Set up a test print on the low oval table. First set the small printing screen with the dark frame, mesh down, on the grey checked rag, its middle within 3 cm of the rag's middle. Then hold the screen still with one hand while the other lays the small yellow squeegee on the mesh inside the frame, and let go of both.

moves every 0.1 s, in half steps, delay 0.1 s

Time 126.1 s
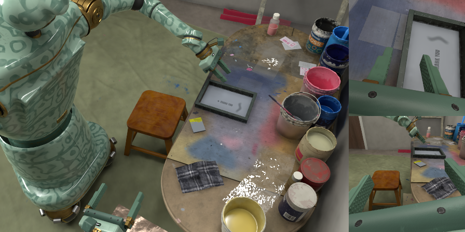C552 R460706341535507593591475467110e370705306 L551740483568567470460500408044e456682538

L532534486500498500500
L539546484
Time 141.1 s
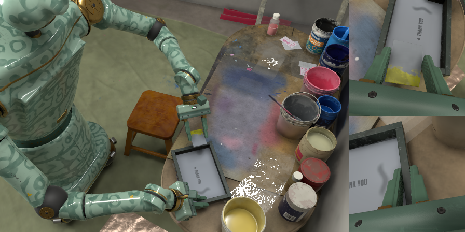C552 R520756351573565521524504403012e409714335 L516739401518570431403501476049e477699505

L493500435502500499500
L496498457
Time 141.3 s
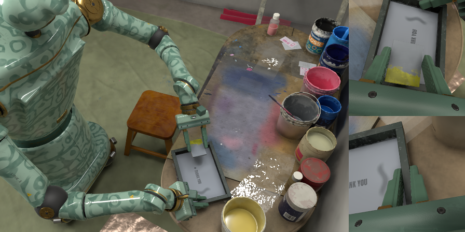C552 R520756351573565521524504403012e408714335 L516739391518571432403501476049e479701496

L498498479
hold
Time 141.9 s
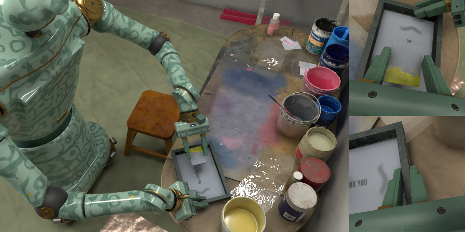C552 R520756351573565521524504403012e408714335 L515739385518571432403502476049e480702491

L509536463501500497500
L512550453
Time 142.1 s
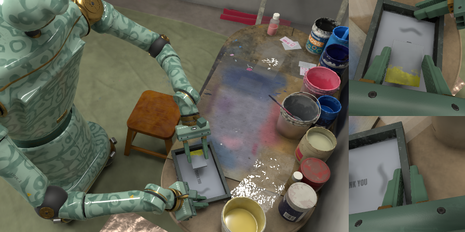C552 R520756351573565521524504403012e408714335 L516742382518571432403502476049e480703488

L509554463
L506550480
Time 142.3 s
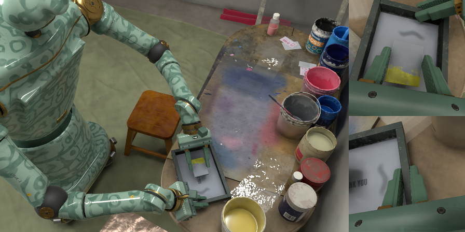C552 R520756351573565521524504403012e408714335 L517747378518571432403502476049e479705483

L502538492
L501524497
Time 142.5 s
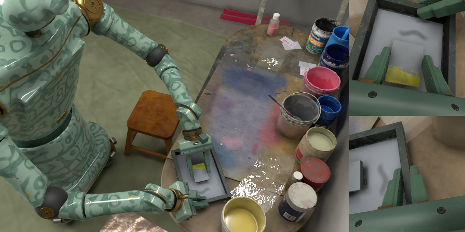C552 R520756351573565521524504403012e408714335 L518754376519571432403502476049e478707479

L499510498
hold
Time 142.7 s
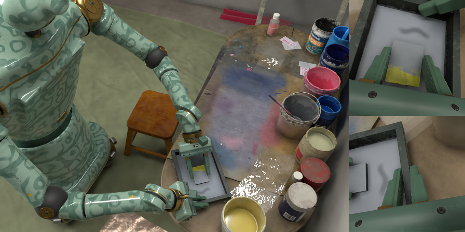C552 R520756351573565521524504403012e408714335 L518756375519571432403503476049e477708478

hold
hold
L500502500500500500517
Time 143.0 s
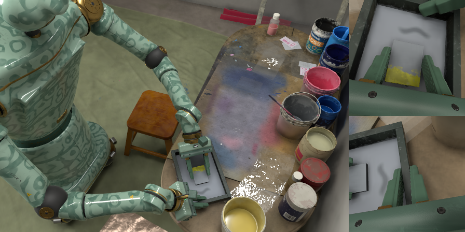C552 R520756351573565521524504403012e408714335 L518756375519571432403503476049e477708478

hold
hold
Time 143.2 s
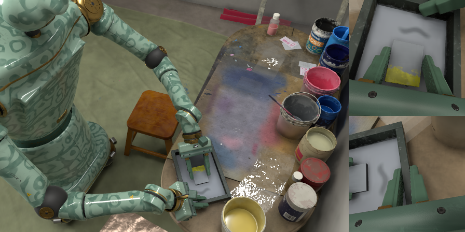C552 R520756351573565521524504403012e408714335 L518756375519571432403503476064e477708478

L498498501
L498496501
L499486503
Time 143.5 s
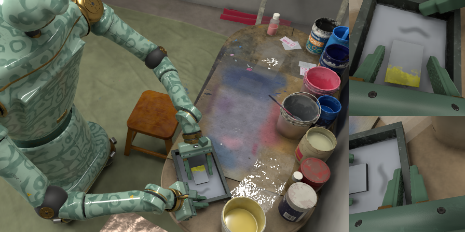C552 R520756351573565521524504403012e408714335 L518756375519571432403502476066e477708478

L499472503
L496452512
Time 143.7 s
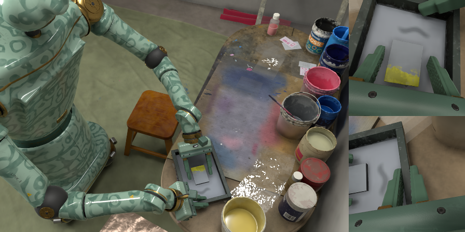C552 R520756351573565521524504403012e409714335 L518756375519571432403502476066e477708478

L492436524
L486430545
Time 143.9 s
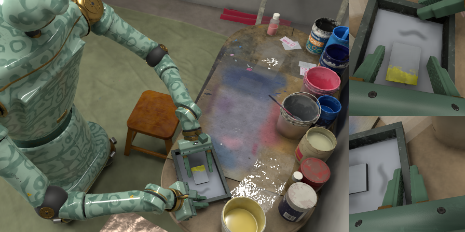C552 R520756351573565521524504403012e408714335 L518750376519571432403503476066e478706480

L482432560
L480440564
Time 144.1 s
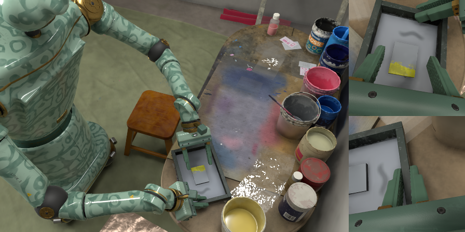C552 R520756351573565521524504403012e408714335 L516743381519571432403503476066e480704486

L480448561
L486464545
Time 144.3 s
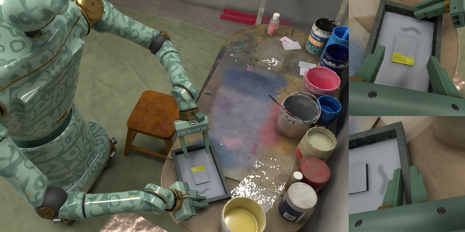C552 R520756351573565521524504403012e408714335 L515736388519571432403503476066e480701493

L491478530
L495488515
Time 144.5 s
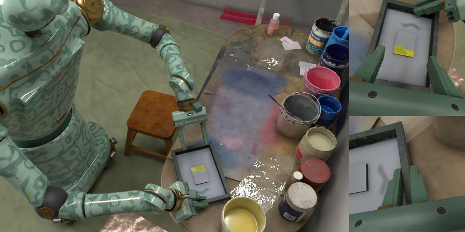C552 R520756351573565521524504403012e408714335 L513732393519571432403503476066e480699499

hold
hold
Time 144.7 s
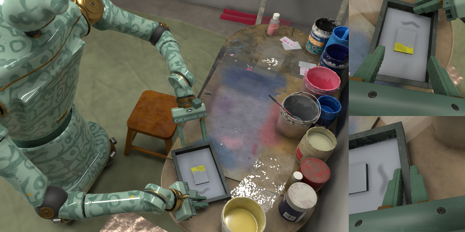C552 R520756351573565521524504403012e408714335 L513731395519571432403503476066e480698501

hold
R498498501499500498528
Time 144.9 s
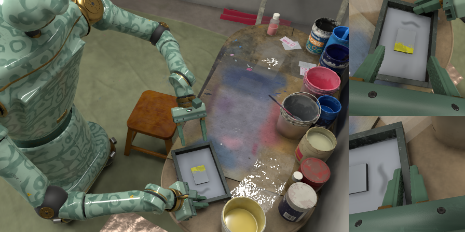C552 R520756351573565521524504403012e408714335 L513731395519571432403503476066e480698501

hold
R500500500500500500500
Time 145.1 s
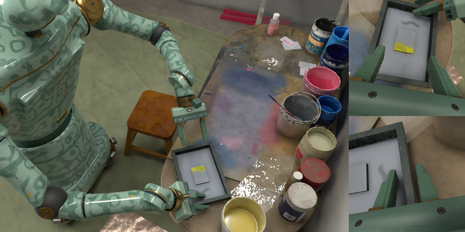C552 R520756352573565521524504403040e408715335 L513731395519571432403503476066e480698501

hold
R500492500
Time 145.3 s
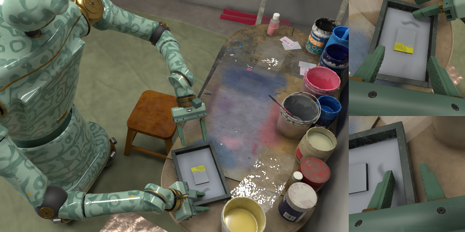C552 R520756351573565521524504403040e408715336 L513731395519571432403503476066e480698501

R497480499
R492462498
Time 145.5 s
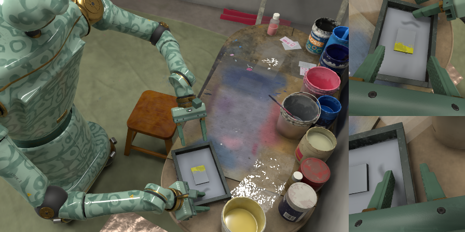C552 R520755351573565521524504403040e408714335 L513731395519571432403503476066e480698501

R481442496
R465432490e472502468
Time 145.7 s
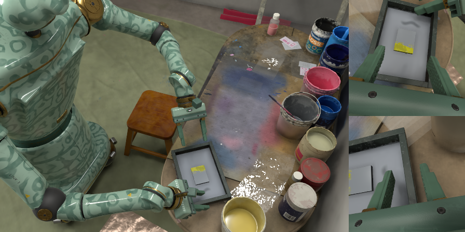C552 R519751351573565521524504403040e408714334 L513731395519571432403503476066e480698501

R445432486
R436436482
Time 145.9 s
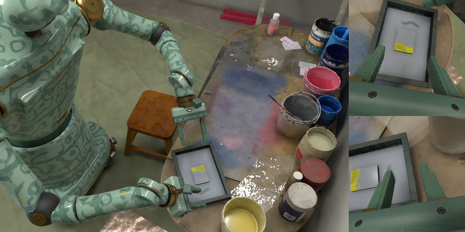C552 R515743350573565521524504403040e405714330 L513731395519571432403503476066e480698501

R436444482
R445456486
